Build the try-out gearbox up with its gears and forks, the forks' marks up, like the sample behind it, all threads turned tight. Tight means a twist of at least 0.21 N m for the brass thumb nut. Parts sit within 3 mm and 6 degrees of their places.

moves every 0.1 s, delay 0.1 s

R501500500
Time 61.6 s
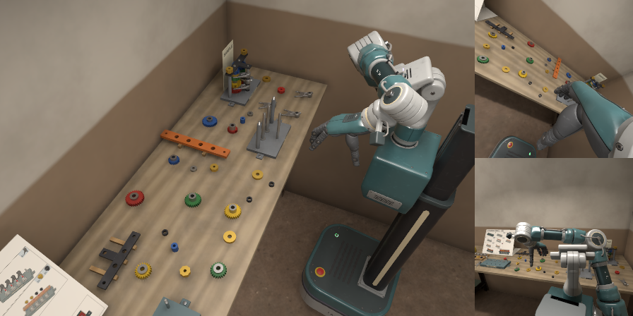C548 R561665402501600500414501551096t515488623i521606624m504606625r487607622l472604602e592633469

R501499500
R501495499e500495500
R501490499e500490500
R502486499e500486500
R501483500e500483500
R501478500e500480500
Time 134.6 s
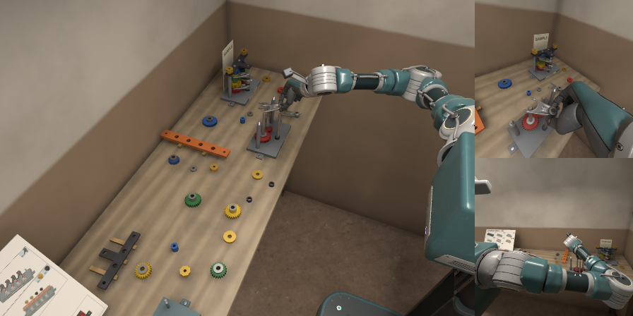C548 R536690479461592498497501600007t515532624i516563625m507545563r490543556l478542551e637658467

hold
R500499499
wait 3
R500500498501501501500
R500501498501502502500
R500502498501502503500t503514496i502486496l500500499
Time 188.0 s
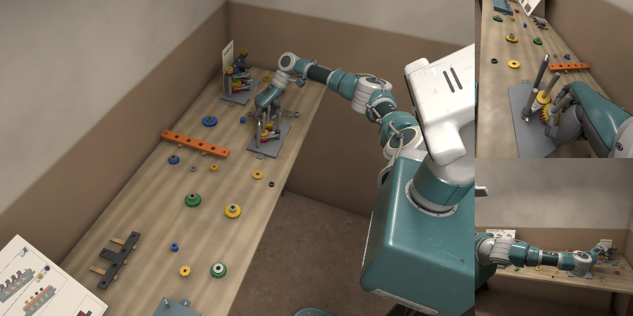C548 R526717489509597479408500462013t517527607i518565608m506545563r490543556l478542550e596657451

Rt500497500i499505500m500499506r500498504l500499503
Rr500497505l501498506
Rm500500506r500499506l500499504
Rm500500506l500500502
Ri500500499r500500504l500500502
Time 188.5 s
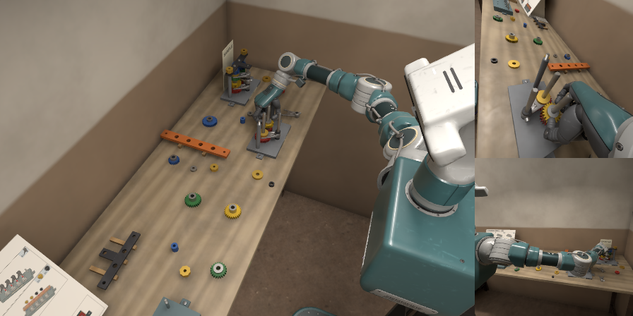C548 R526717489509597479408500462018t517523607i517570608m506544570r490540562l478540556e596657451

Rm500500503r500500502
Rr500500502
Rl501500502
hold
R501496498t500502499i500498500l501499502
R501485498t500503499l500499500
R501471498t500502499l500500501
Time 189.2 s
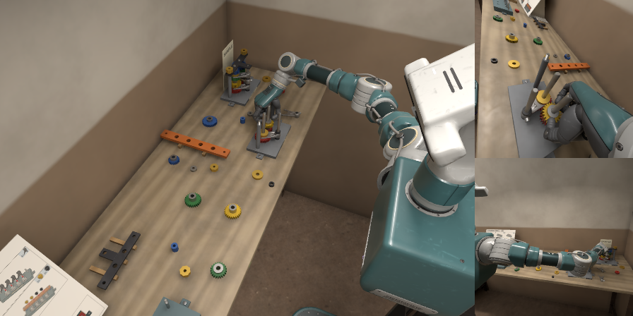C548 R526717489509597479408500462018t517524607i517570607m506544574r490541566l479539559e596657451

R501457498t500502499i500498499l500500499
R500449497t500500501i500500501l501500500
R499445494i500500501
R496449486499498500500t500499501l500500501e502484503
R490466468500494500500e505489502
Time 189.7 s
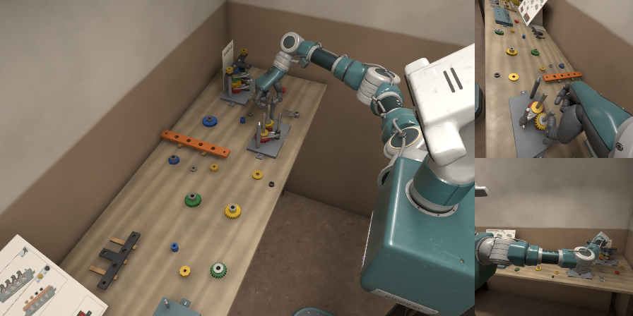C548 R526696488509597479408500462015t517526607i517568608m506544574r490541566l479539559e600650452

R483488451500490500500e506496500
R479509441500488501500
R479520440500488501500
R479526440500488501500
R478527440500488501500
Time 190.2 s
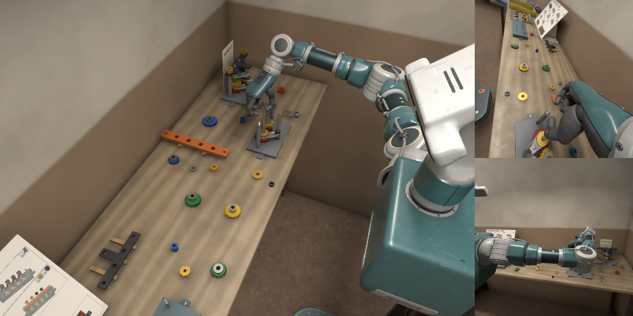C548 R518691465512597481415500447015t517525607i517568608m506544574r490541566l479539560e603648452

R478527439500488500500
R478526439500488500500
R478526440500489501500
R479526441500489501500e475519495
R480525442500488501500e472520493
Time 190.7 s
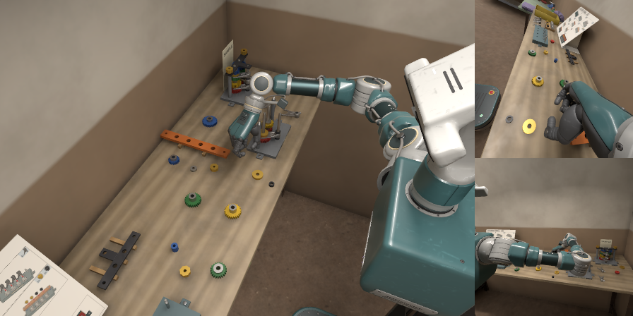C548 R506705434516598484429500430015t517525607i517568608m506544574r490541566l479539560e594658451

R480523444501489501500
R483520451500491501500
R487516462500493501500
R492511475500495501500
R496507484500497500500
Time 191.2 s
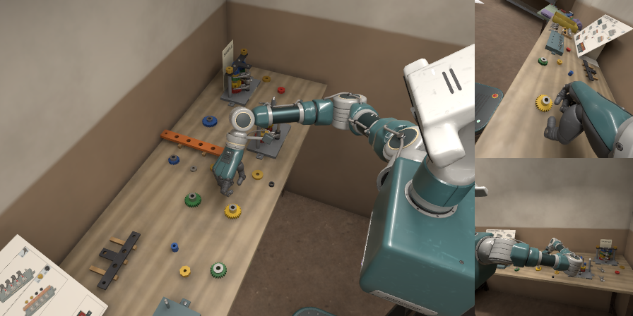C548 R497717408517598488443500418015t517525607i517568608m506544574r490541566l479539560e580668446

R498504492500498500500
R499502496
R500501499
hold
hold
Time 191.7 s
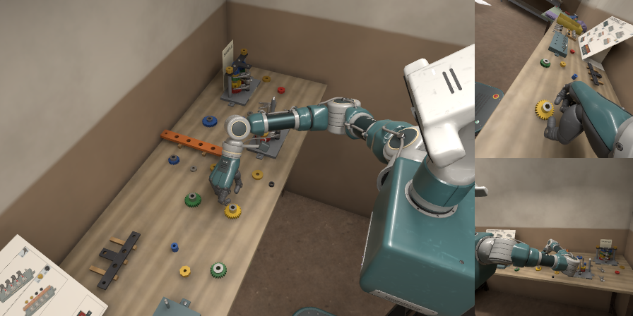C548 R495720404517598488446499416015t517525607i517568608m506544574r490541566l479539560e577671444

hold
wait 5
R501505492
R501511486501500500500
R501516486
R501517490
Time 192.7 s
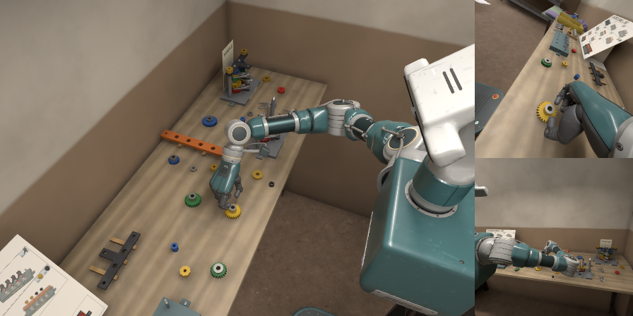C548 R495723401517598489445500416015t517525607i517568608m506544574r490541566l479539560e577672444

R501515494
R501510497
R500504499
hold
hold
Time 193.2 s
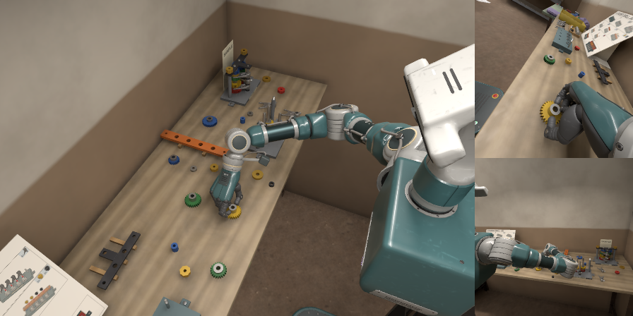C548 R496728399517598489445500416015t517525607i517568608m506544574r490541566l479539560e577675442

Rt500503500i500497500
Rt501505500i501494500
hold
R501500499i500500499
Rt500500498i500497498
Rt500504497i501493496m500500498r500500498l500500498
Rt500508496i502488495m500500497r500500497l501500497
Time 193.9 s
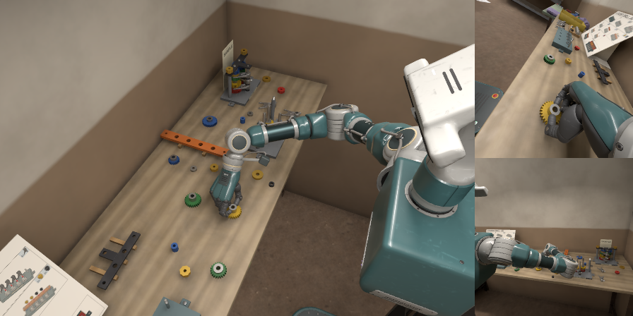C548 R496728399517598489445500416010t518529607i518565608m506544574r490541566l479539560e577675442

Rt501510496m500500497
Rt501511496i502488495m500500497r500500497l501501497
Rt501512495m500500497r500500497
Rm500500497l500500498
Rm500500497r500500497l500500498
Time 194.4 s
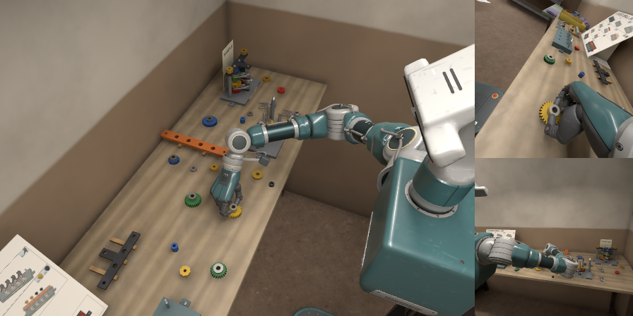C548 R496728399517598489445500416009t518529607i518563608m507544569r490541561l479540556e577675442

hold
R500497499m500500497r500501497l500501498
R500486498
R501472499m500500497l500501498
R502458500t499511495m500501498r499501498
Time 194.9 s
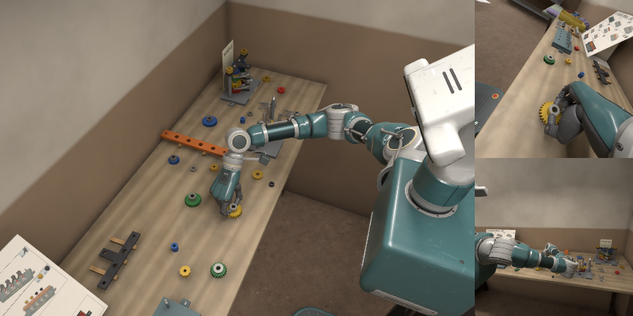C548 R496727399518598489445500416008t519530607i518563608m507544565r490541558l479541553e577674443

R503450504500502500500e502479511
R507450518500506500500
R512456534500510500500
R518467548500513500500
R521476556500515500500
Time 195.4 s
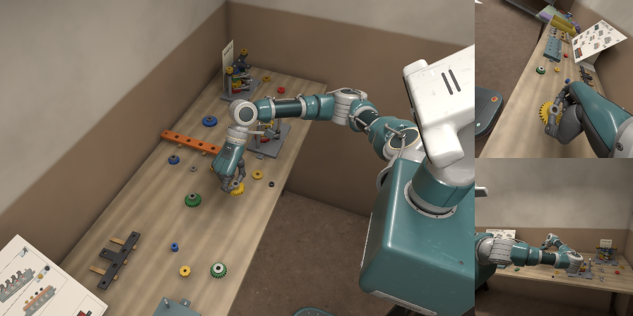C548 R498704407516598488439500421009t518530607i518563609m507545563r490542556l478541551e582663448

R522481559500517499500
R521481559500517500500
R521481559500517500500
R521480560500516500500
R522480560500516500500
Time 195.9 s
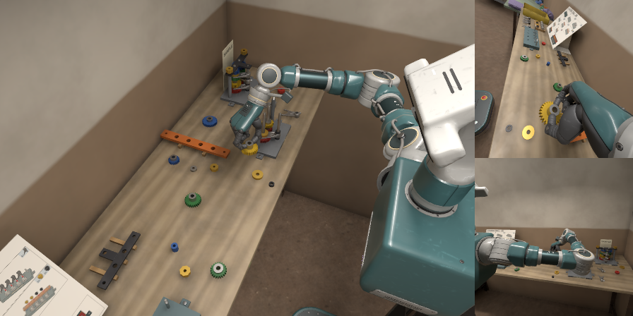C548 R509693438512598483418500442009t518530607i518563609m507545563r490542556l478541551e601651452

R522481559500517500500e518480500
R521483557500517499500e512483500
R520486554500516499500
R516496544501512500500i503487493r500501500l500501500
R512506532501509500500
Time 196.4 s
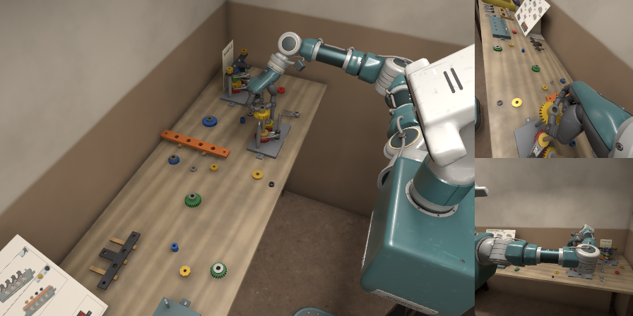C548 R519684469507598480405500469009t518530607i518563609m507545563r490542556l478541551e610642452

R507512517501505500500
R503512505
R501508499
R500505498
R500502498
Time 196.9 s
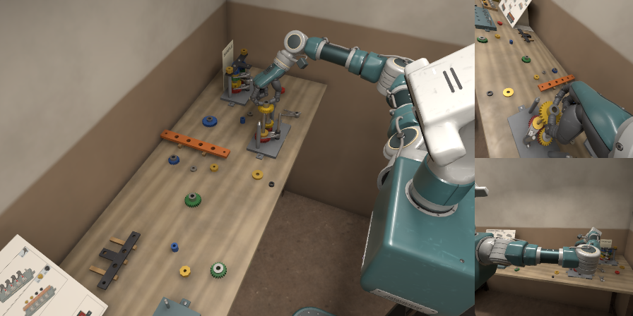C548 R522689479505598480403500477009t518530607i519563609m507545563r490543556l478542551e611642452

R500502498
R501501498
R501501498
R501500498
hold
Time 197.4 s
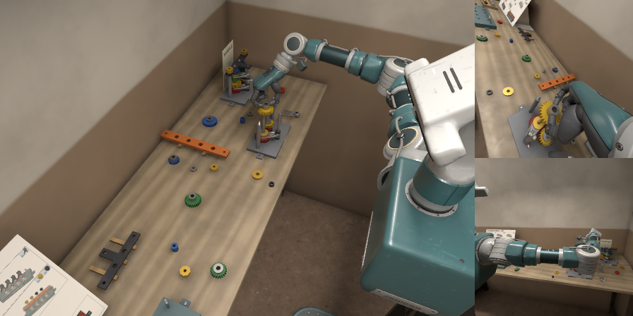C548 R522691479505598480403500477009t518530607i519563609m507545563r490543556l478542551e611642452

hold
hold
R500500499
R500501499501501501500
R500502499502501502500
R500502498502501502500
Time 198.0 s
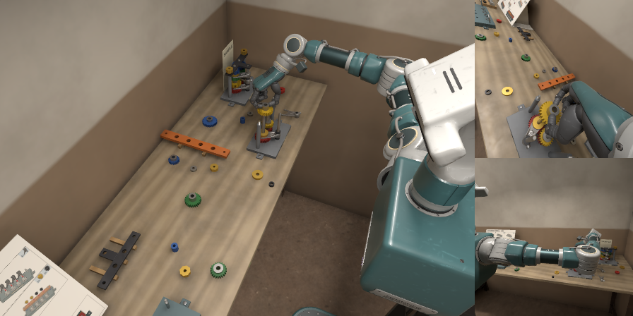C548 R522692479504598481402500478009t518530607i519563609m507545563r490543556l478542551e611642452

R500502498
R500502498501500501500
R500502499
R501502499
R501502498
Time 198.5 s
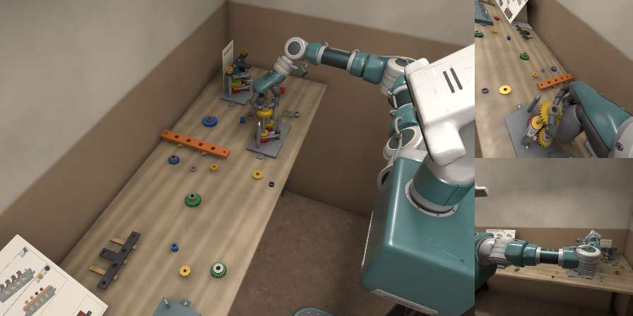C548 R522694479502598483402498478009t518530607i519563609m507545563r490543556l478542551e612642451

R501501498
R500501498
R500502498
R500502498t501511495
R501500499
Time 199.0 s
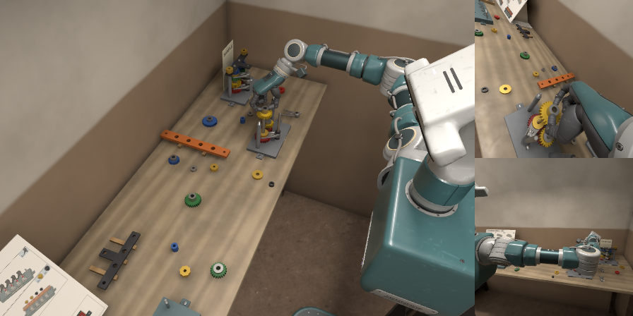C548 R522696479502598482402498478009t518530607i519563609m507545563r490543556l478542551e612642451

R501499499
hold
hold
R501506498
R501515498
R501525498
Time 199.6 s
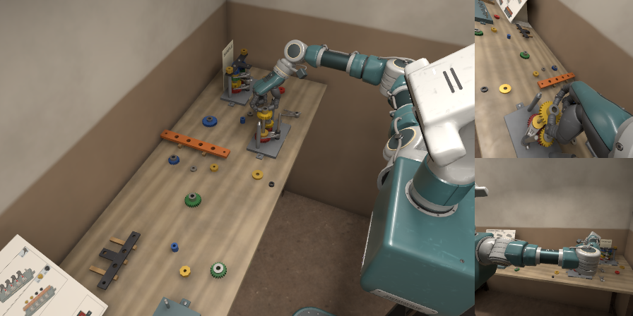C548 R522697479502598483402498478009t518530607i519563609m507545563r490543556l478542551e612642451

R501530498
R501530498
R501526498
R501519498
R501514498
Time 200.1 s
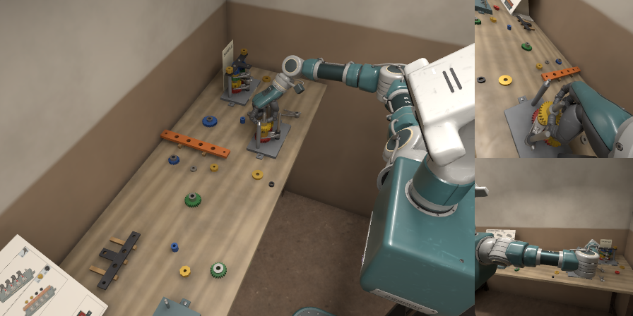C548 R522711479502598482402498478009t518530607i519563609m507545563r490543556l478542551e610647451

R501509498
R501507498t501508497i501490495
R501504498t500503499i500496499
Rt500499500i500501500
Rt500498500
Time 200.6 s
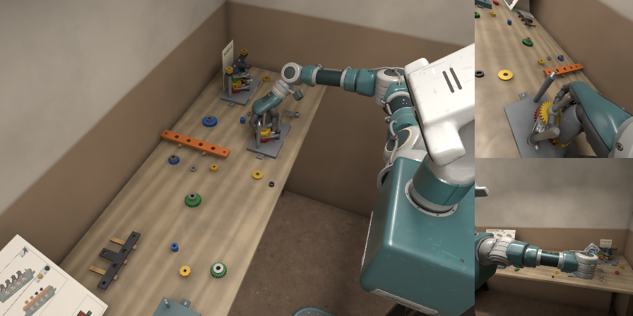C548 R522717479502598482402498478009t518530607i519563609m507545563r490543556l478542551e609650451

Rt500497500i500502499
Rt500497501i500502500
Rt500496500i500504500
Rt500498500i500504500m500499502r500499502l500499501
Rt499500499i499502499m500499506l501498503
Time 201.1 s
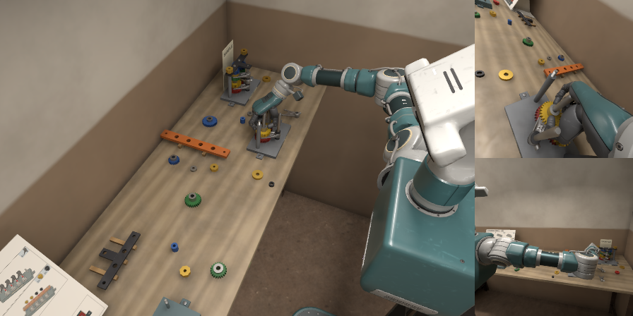C548 R522717479502598482402498478015t518526607i519566609m507545563r490543556l478542551e609650451

Rm500498507r500498506l501498505
Rm500499507r500499504l501499503
Ri499500500m500500505
Rr500500502l500500502
Rm500501502
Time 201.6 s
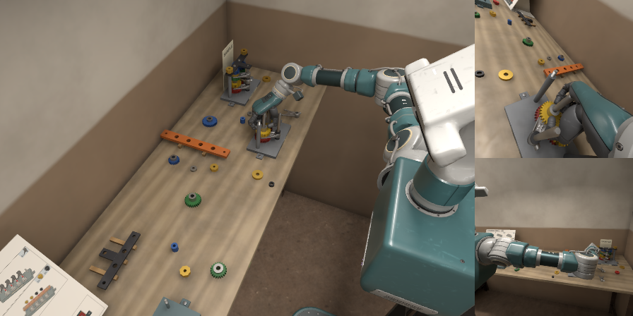C548 R522717479502598482402498478015t517526606i518568608m507543572r490541562l478540556e609650451

Rr500500502
R500497499r500500502l500500502
R500487499r500500502
R501475498r500500502l501500501
R501462498
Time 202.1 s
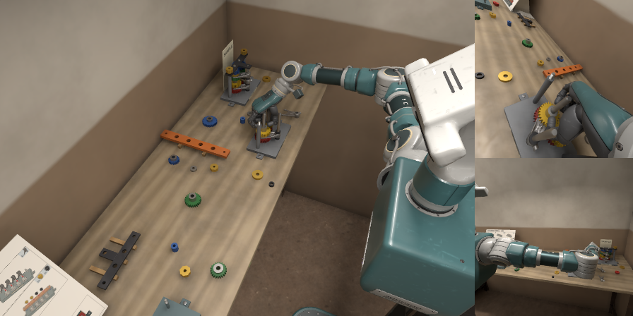C548 R522714479502598482402498478015t517526606i517568608m507544574r490541565l478540559e610649451

R501457498l501499501
R501462498
R501472498
R501484499
hold
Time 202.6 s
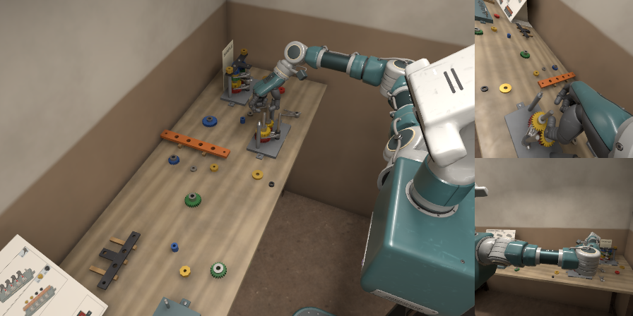C548 R522696479502598483402498478015t517526606i517568608m507544574r490540566l479539560e612643451

hold
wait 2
Rt500498504i499504506
Rt501488514i498515515
Rt501476517i498528515
Rt500469512i499530508
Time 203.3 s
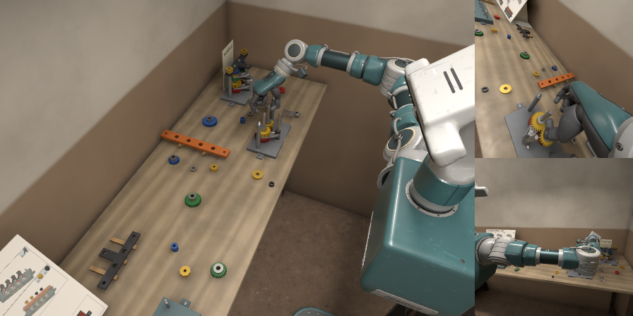C548 R522696479502598482402498478029t518518617i515580620m507544574r490540566l479539560e612643451

Rt498476503
Rt499486499i501508499
Rt499486497
Rt499492498
R501497498t499505501i500498501
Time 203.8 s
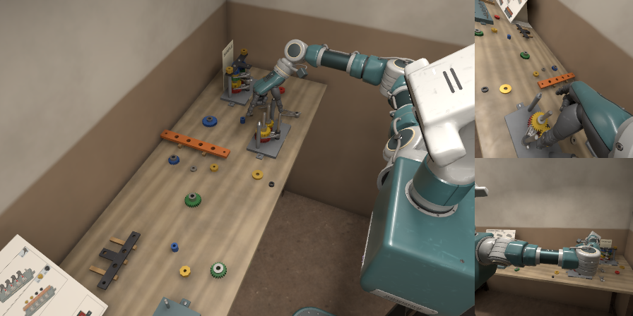C548 R522696479502598482402498478072t516487623i515605624m507544574r490540566l479539560e612643451

R502488500500501500500t500512502i500492502
R506478504500504500500t500514502i500489502
R519482517500513500500t500513500i500489500
R533492529500523500500t500510500
R541498537500528500500t500510500i500497498
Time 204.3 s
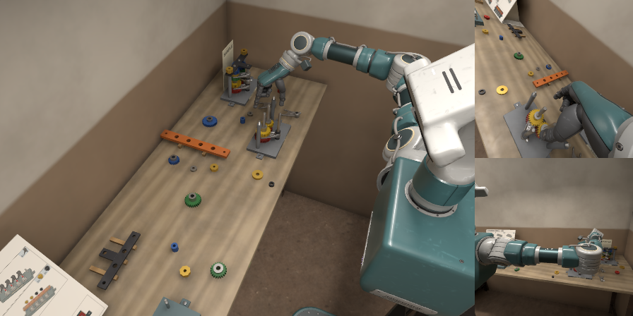C548 R527690484500598482400498491048t515504625i515590627m506544574r490540566l479539560e616638451

R542499538500530500500t500512500i500494499
R538501537500530500500t500511500i500489500
R533503535501530500500t500510500i500488500
R528506532501529500500t500508500i500488500
R523508529500529500500t500500499i500498500e504491496
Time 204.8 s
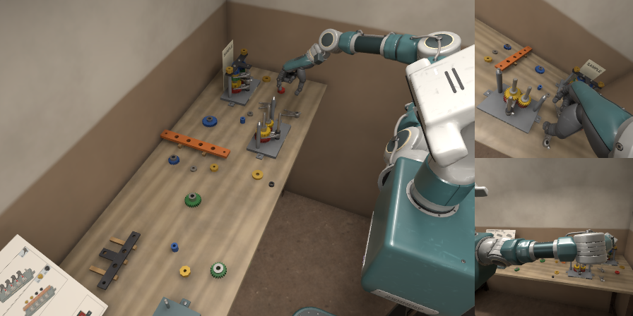C548 R546691504491598485410498544027t515519625i516578625m507544574r490540566l479539560e627621446

R517511526500530500500t500507498i500491498m500500498r500500498l500500498e499496500
R510513523500530499500t500502500i500496500m499500500r500499500l500500499e492496503
R503516518500528499500t500505499i500494499r500500499
R496518514500527500500t500498501i500502501m500500501r500500501l500500501
R489520510500525500500t500502500i500497500
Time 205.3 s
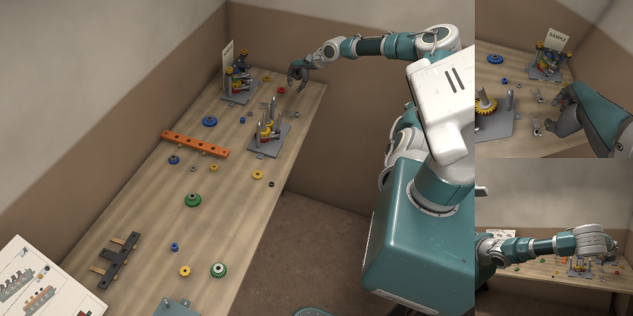C548 R552698517486599491444500583017t515525624i516570625m506544574r490540565l479539559e625616445

R485522506499524500500t501509498i501490498m500500498r500500498l500501498
R483522505499523500500t500499500i499500500m500500501r500500501l501500500e493543509
R485522506500523500500m500500501r500500501
R487521508501524501500l500500501e500592498
R489519507501523501500e487581495
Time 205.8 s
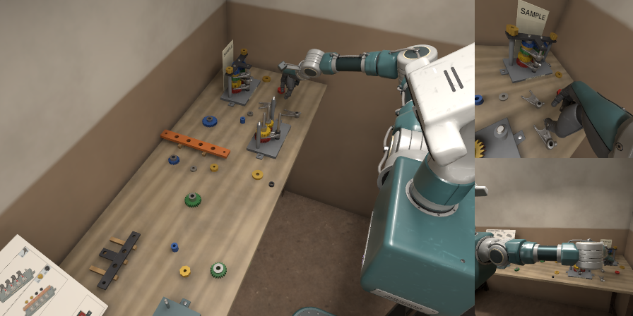C548 R544710522483599496483501599017t515525624i515569625m506544574r490540566l479539559e619632450

R484515503501518500500
R488511501501513499500
R492507500501508500500
R497504500500504500500
R500502499
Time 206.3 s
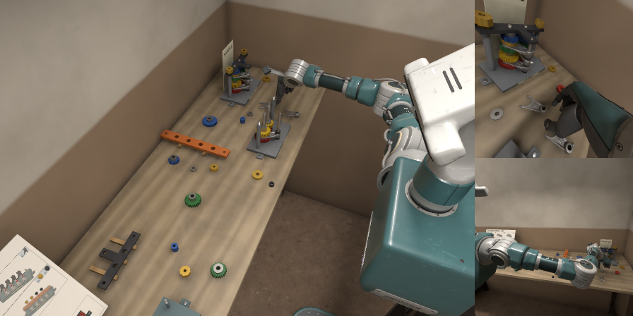C548 R538717524483599502509500600019t515523624i515570625m506544574r490540566l478539559e612659448

hold
R501499498
hold
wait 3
R496505505
R491512511501501501500
